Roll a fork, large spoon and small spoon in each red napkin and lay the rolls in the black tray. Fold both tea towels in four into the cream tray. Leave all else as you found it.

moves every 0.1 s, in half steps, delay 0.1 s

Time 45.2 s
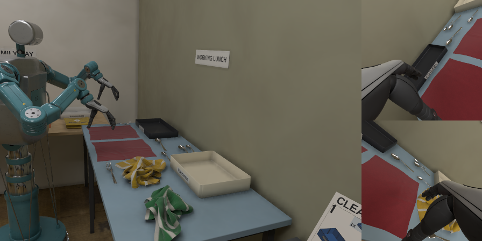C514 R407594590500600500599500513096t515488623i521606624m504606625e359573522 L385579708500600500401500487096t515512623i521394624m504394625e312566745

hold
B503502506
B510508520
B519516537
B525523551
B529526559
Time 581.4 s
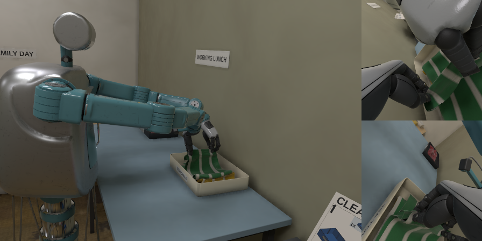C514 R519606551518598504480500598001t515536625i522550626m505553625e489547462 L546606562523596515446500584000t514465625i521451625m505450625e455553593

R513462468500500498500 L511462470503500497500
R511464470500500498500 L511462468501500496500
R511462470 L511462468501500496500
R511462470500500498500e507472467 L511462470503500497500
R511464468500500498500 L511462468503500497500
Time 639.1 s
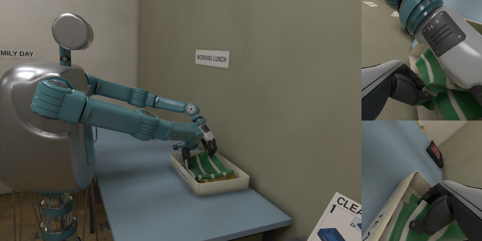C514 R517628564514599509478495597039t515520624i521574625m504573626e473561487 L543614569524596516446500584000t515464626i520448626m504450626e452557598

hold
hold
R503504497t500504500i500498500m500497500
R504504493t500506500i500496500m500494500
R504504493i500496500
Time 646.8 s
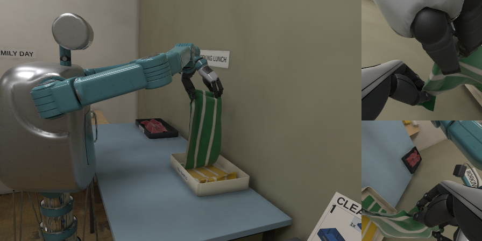C514 R518542554543590509480500598000t514537624i523551625m501551627e483512460 L544542565540588526446500584000t515464626i520448626m504450626e452521601

R490452518501500496500 L494456519502500498500
R487454520501500496500 L491456523
R487454524501500494500 L491456525
R486456526501500494500 L490458526500500498500
R486456528501500496500 L490460528
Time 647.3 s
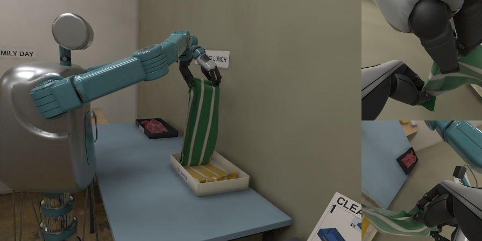C514 R515530559547588509480500598000t514537624i523551625m501551627e480506466 L541530570541587526446500584000t515464626i520448626m504450626e450516601

R485458530 L489462530
R487460530500500498500 L489462530
R488466528 L490470528e491478504
R489472524 L492476525
R492480519 L495482521
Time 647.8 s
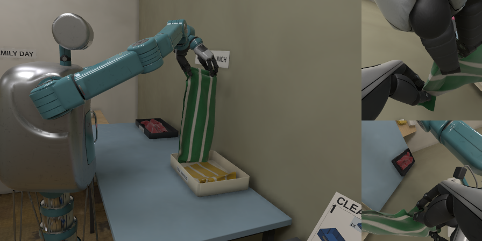C514 R512520567549587510480500598000t514537624i523551625m501551627e474502476 L538520577542587526447500585000t515464626i520448626m504450626e448510602

R493486513 L497488516
R496492507
hold
L502502502
hold
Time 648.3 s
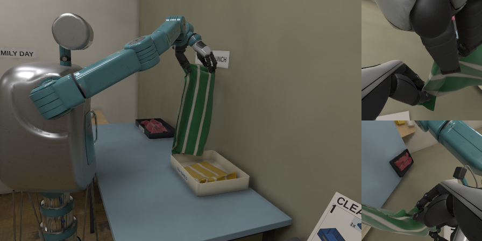C514 R511517570549587510480500598000t514537624i523551625m501551627e472501480 L537516580542587526446500584000t515464626i520448626m504450626e447509603

hold
hold
hold
hold
hold
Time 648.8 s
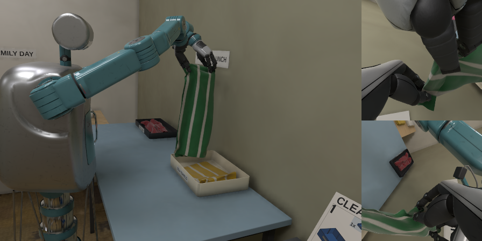C514 R511517570549587510480500598000t514537624i523551625m501551627e472501480 L537516580542587527446500584000t515464626i520448626m504450626e447509603

hold
hold
hold
hold
hold
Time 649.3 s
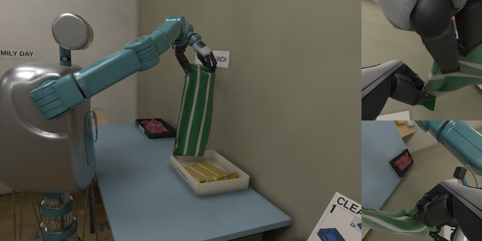C514 R511517570549587510480500598000t514537624i523551625m501551627e472501480 L537516580542587527446500584000t515464626i520448626m504450626e447509603

hold
hold
hold
hold
hold
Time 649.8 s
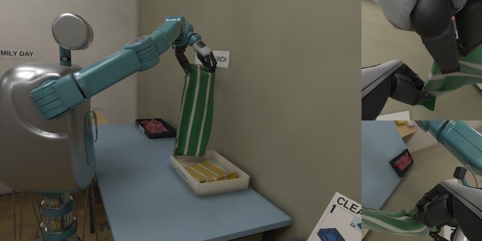C514 R511517570549587510480500598000t514537624i523551625m501551627e472501480 L537516580542587527446500584000t515464626i520448626m504450626e447509603

hold
hold
hold
hold
hold
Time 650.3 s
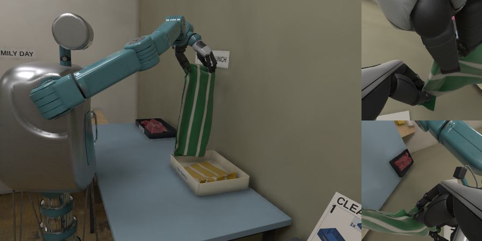C514 R511517570549587510480500598000t514537624i523551625m501551627e472501480 L537516580542587527446500584000t515464626i520448626m504450626e447509603

hold
hold
hold
hold
hold
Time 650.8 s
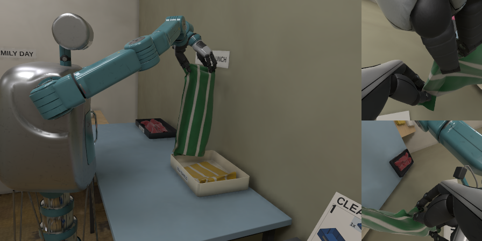C514 R511517570549587510480500598000t514537624i523551625m501551627e472501480 L537516580542587527446500584000t515464626i520448626m504450626e447509603

hold
hold
hold
hold
hold
hold
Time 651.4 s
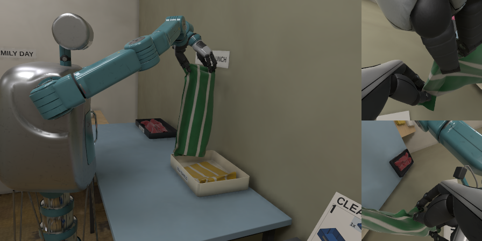C514 R511517570549587510480500598000t514537624i523551625m501551627e472501480 L537516580542587527446500584000t515464626i520448626m504450626e447509603

hold
hold
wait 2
R500502500
R500504502 L502506502
R499506504 L501510504
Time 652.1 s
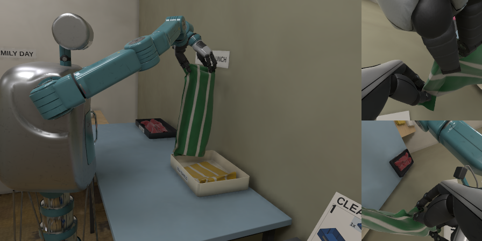C514 R511517570549587510480500598000t514537624i523551625m501551627e472501480 L537516580542587527446500584000t515464626i520448626m504450626e447509603

R499508504500500502500 L501512506
R499512506 L500512508
R499514506499500504500 L500512508
R499516506e500502502 L499514506500498502500
R499516504501500504500e501500496 L499516506
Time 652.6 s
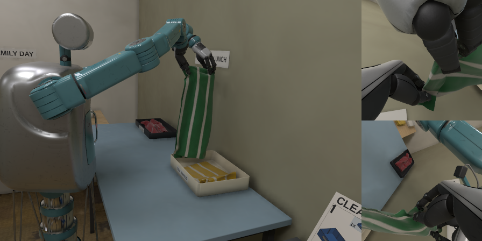C514 R511520571547588509480500598000t514537624i523551625m501551627e472502482 L537519582541587527446500584000t515464626i520448626m504450626e446510605

R500514502i497485493e505504497 L499516504
R500514502500500502500 L499514504
R499516504 L499514504
R499516504500500502500 L499514504498500502500
R500516502 L500514502
